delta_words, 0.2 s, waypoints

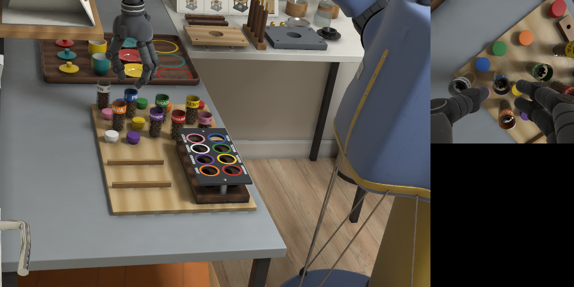R -116 824 1762, 6 100 -2, 89 -6 -46, 40, tips 0 -32 177, 15 30 178, -15 31 178. Base. Camera 960, 7 49 87, 99 -13 0

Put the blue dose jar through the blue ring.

R down 15 near 1 close 1t500500500i500501500m500500500 B500500500
